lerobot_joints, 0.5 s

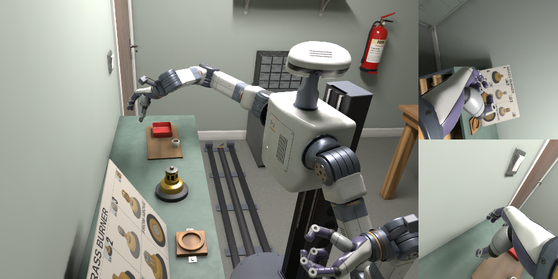R joints 101 68 -86 116 -131 103 -64, 559 -400 193, 41 0 -91, 31 -94 14, 80, tips 15 -1 124, 24 94 126, 6 94 125, -10 41 66, -21 39 59. L joints -12 31 80 135 91 -83 98, 331 454 260, 74 -66 11, -64 -65 42, 10, tips 18 -29 106, 18 -65 108, 6 -44 74, -10 -40 66, -21 -39 60. Torso joints 616. Base. Camera 687 856 772, -29 -82 -49, -95 31 5
{"right_j1.pos": 101.2, "right_j2.pos": 67.5, "right_j3.pos": -86.1, "right_j4.pos": 115.8, "right_j5.pos": -130.7, "right_j6.pos": 102.6, "right_j7.pos": -63.9, "right_grip.pos": 83, "right_thumb_x.pos": 15.0, "right_thumb_y.pos": -0.7, "right_thumb_z.pos": 124.4, "right_index_x.pos": 23.6, "right_index_y.pos": 94.5, "right_index_z.pos": 125.7, "right_middle_x.pos": 6.0, "right_middle_y.pos": 94.3, "right_middle_z.pos": 125.3, "right_ring_x.pos": -9.9, "right_ring_y.pos": 40.7, "right_ring_z.pos": 66.0, "right_little_x.pos": -21.3, "right_little_y.pos": 39.2, "right_little_z.pos": 59.2, "left_j1.pos": -12.0, "left_j2.pos": 30.9, "left_j3.pos": 80.3, "left_j4.pos": 135.3, "left_j5.pos": 91.4, "left_j6.pos": -82.7, "left_j7.pos": 97.9, "left_grip.pos": 10, "left_thumb_x.pos": 17.7, "left_thumb_y.pos": -29.2, "left_thumb_z.pos": 106.0, "left_index_x.pos": 17.7, "left_index_y.pos": -64.7, "left_index_z.pos": 108.1, "left_middle_x.pos": 6.3, "left_middle_y.pos": -43.5, "left_middle_z.pos": 74.1, "left_ring_x.pos": -9.8, "left_ring_y.pos": -40.4, "left_ring_z.pos": 66.3, "left_little_x.pos": -21.3, "left_little_y.pos": -39.0, "left_little_z.pos": 60.0, "t1.pos": 615.8, "forward.pos": 0.0, "left.pos": 0.0, "turn_left.pos": 0.0}

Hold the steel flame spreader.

{"right_j1.pos": 101.2, "right_j2.pos": 67.6, "right_j3.pos": -86.1, "right_j4.pos": 115.8, "right_j5.pos": -130.7, "right_j6.pos": 102.5, "right_j7.pos": -63.9, "right_grip.pos": 83, "right_thumb_x.pos": 15.0, "right_thumb_y.pos": -1.0, "right_thumb_z.pos": 124.3, "right_index_x.pos": 23.6, "right_index_y.pos": 94.5, "right_index_z.pos": 125.6, "right_middle_x.pos": 6.0, "right_middle_y.pos": 93.7, "right_middle_z.pos": 125.3, "right_ring_x.pos": -10.0, "right_ring_y.pos": 40.8, "right_ring_z.pos": 66.1, "right_little_x.pos": -21.1, "right_little_y.pos": 39.2, "right_little_z.pos": 59.0, "left_j1.pos": -2.3, "left_j2.pos": 31.6, "left_j3.pos": 58.3, "left_j4.pos": 137.4, "left_j5.pos": 88.0, "left_j6.pos": -81.3, "left_j7.pos": 97.2, "left_grip.pos": 11, "left_thumb_x.pos": 17.6, "left_thumb_y.pos": -29.0, "left_thumb_z.pos": 106.0, "left_index_x.pos": 17.6, "left_index_y.pos": -64.9, "left_index_z.pos": 108.1, "left_middle_x.pos": 6.2, "left_middle_y.pos": -43.4, "left_middle_z.pos": 73.3, "left_ring_x.pos": -9.9, "left_ring_y.pos": -39.7, "left_ring_z.pos": 66.0, "left_little_x.pos": -21.0, "left_little_y.pos": -39.0, "left_little_z.pos": 60.4, "t1.pos": 616.2, "forward.pos": 0.0, "left.pos": -0.1, "turn_left.pos": 0.0}
